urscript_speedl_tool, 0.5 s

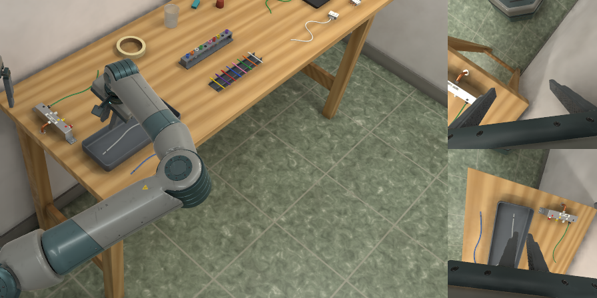R -169 1247 1084, -18 95 26, -77 -30 56, 20. L -535 1311 1179, 0 100 0, -100 0 -4, 128. Camera 1379, 9 77 63, 99 -12 0

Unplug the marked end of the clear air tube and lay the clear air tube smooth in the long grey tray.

speedl(in_tool([0.000, 0.000, 0.000, 0.00, 0.00, 0.00]), a=5) # right
rq_move(214) # right
speedl(in_tool([0.000, 0.000, 0.000, 0.00, 0.00, 0.00]), a=5) # left
rq_move(0) # left
